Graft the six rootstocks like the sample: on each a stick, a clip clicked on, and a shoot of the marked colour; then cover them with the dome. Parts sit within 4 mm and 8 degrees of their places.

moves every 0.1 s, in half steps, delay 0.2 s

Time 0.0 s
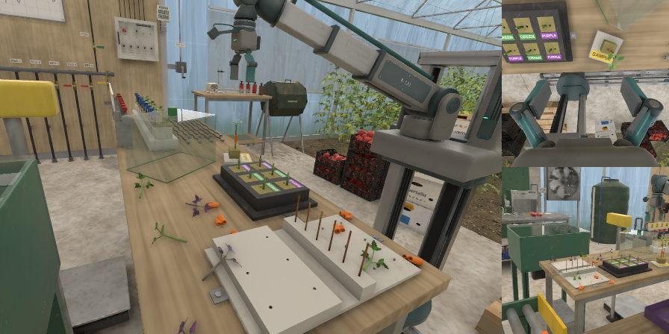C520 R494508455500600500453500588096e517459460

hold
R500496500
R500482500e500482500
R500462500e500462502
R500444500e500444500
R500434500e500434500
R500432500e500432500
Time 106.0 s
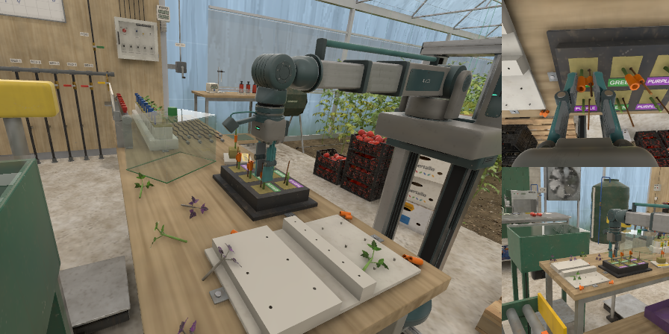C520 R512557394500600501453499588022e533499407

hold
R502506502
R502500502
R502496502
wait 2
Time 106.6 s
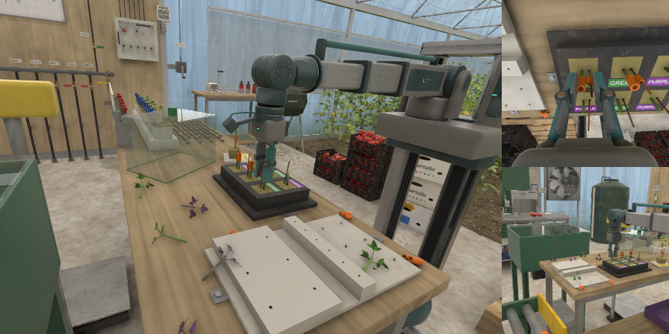C520 R512557394500600501453499588022e533499407

hold
R500500500500500500500
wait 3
R500500500500500500511
hold
hold
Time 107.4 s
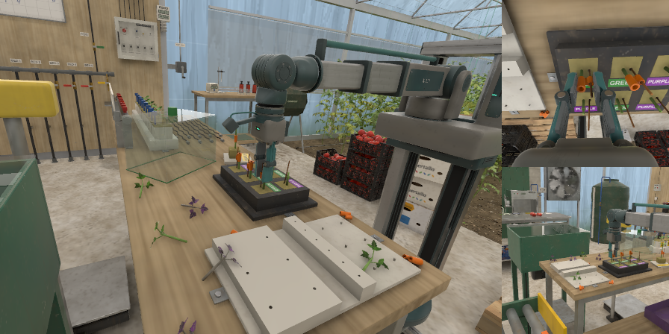C520 R512557394500600501453499588022e533499407

hold
hold
hold
hold
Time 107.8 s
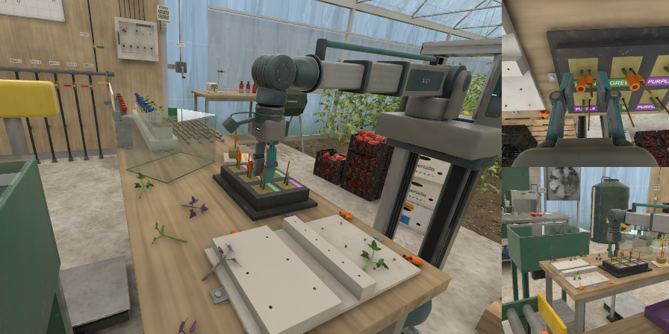C520 R512557394500600501453499588033e533499407

hold
R500472500500498500500
R498450498500492498500
R495442489500478498500
R489456478500462498497
R480480463498438498500
R474502452498416500500
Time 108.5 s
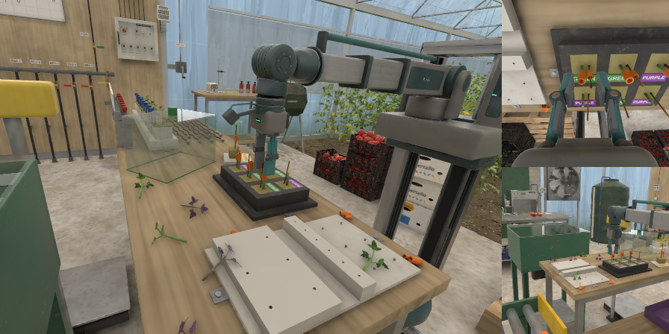C520 R512550393501600501447499585033e532493406

R469520444498400500500
R465530439496390499500
R464534435496384498500
R464536435496380498500
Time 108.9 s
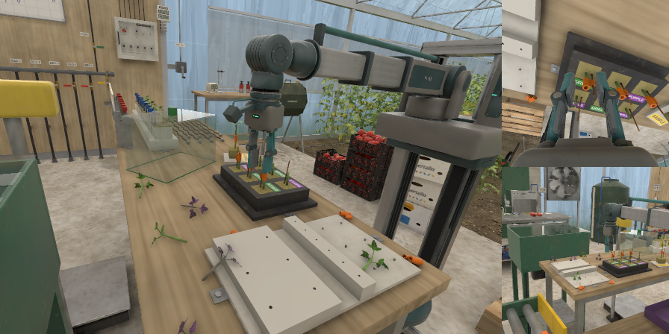C520 R508550386501600501416500554030e527494398

R464536433496380499500
R464538433496380499500
R464540435496382501500
R466540437496386501500
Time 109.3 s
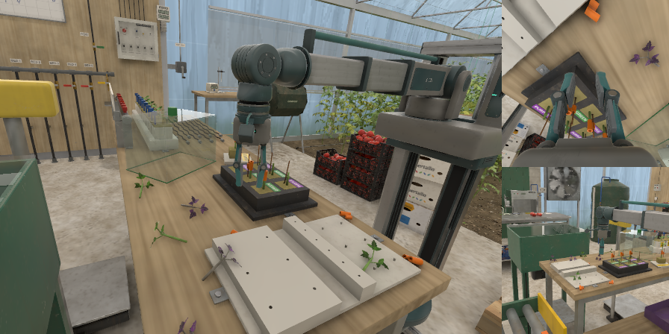C520 R502555375502600500400502492030e521499389

R469544444496396501500
R474544450496410501500
R482534465496438499500
R490520481498464500500
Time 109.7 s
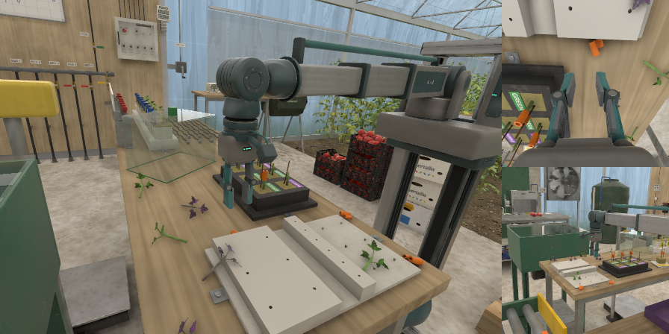C520 R497562365502600499423501436030e515505380

hold
hold
hold
hold
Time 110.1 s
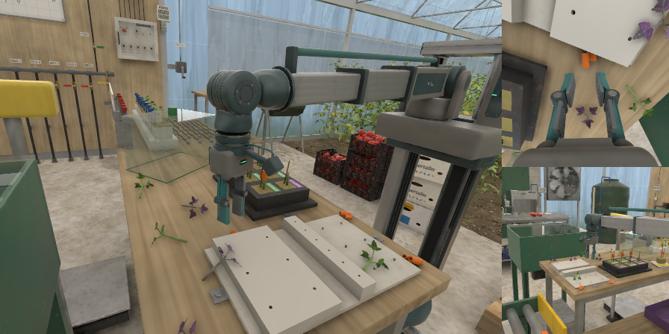C520 R495566362503600498439500421030e514507378

R500516498500500500494
R500530498
R501542496498498500500
R502542498
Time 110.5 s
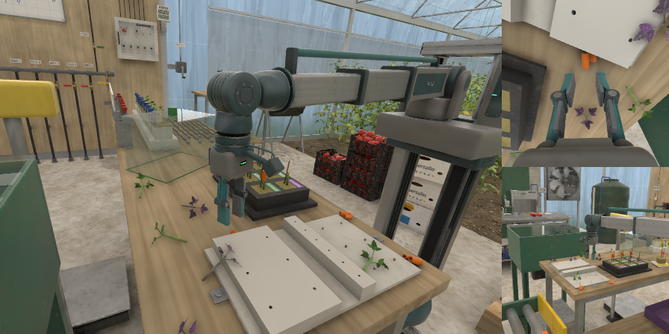C520 R495567362503600498439500421026e514509378

R502534498
R502524500
R500514500
hold
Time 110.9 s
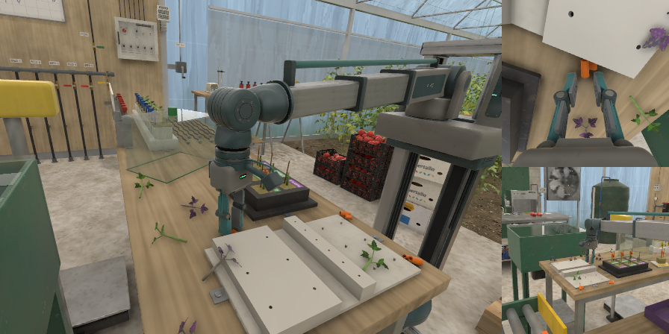C520 R496573362503600497439500420024e514514378

hold
R500500500500500500485
hold
hold
hold
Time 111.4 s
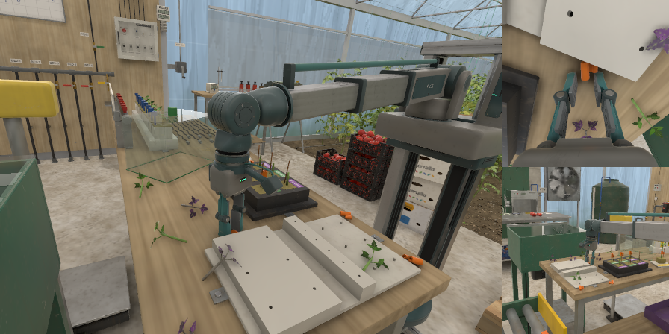C520 R496574362503600497439500420024e514515378

hold
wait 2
R500502500500500500497
hold
hold
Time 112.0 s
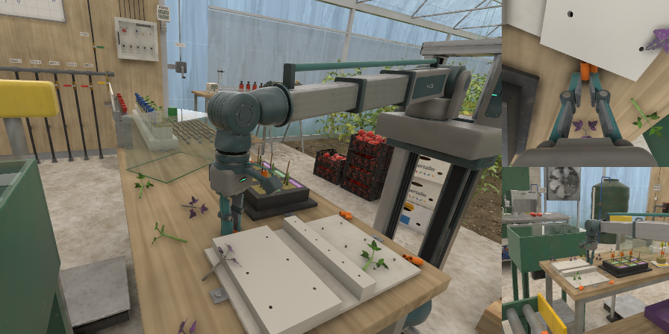C520 R496574362503600497439500420011e514515378

hold
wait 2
R511474509511500509500
R526446521522502521500
R550424539538502537500
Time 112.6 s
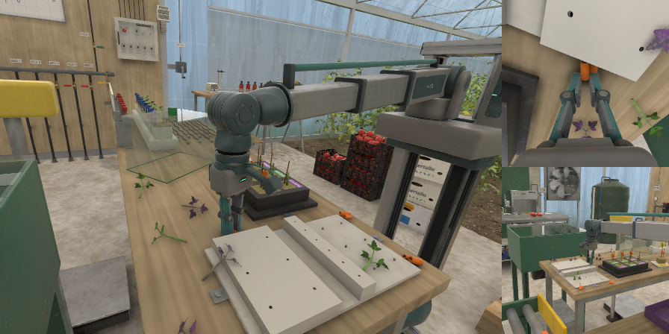C520 R496574362503600497439500420011e514515378

R569418557550502553500
R591428574564502569500
R606440586572502582500
R617454595575504590500
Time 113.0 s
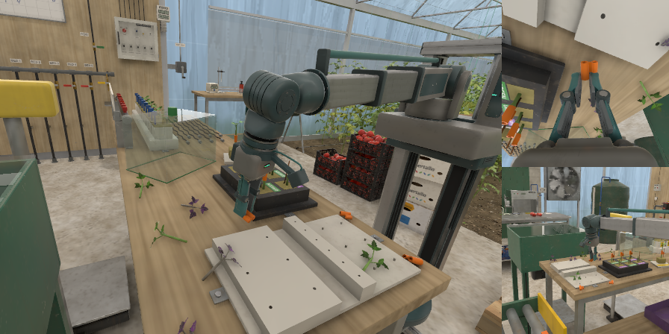C520 R505562370478595522438504421011e536507374

R625468598577504594500
R625480596575504594500
R621490592571502590500
R607500578563502578500
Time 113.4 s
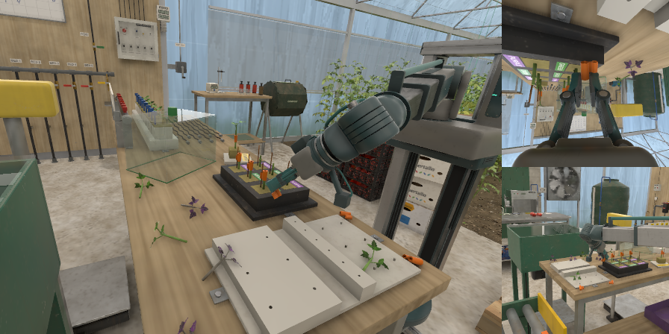C520 R524557385440557555435504424011e574520374

R589508562551502563500
R559516540535502545500
R535522525521502527500
R517520512
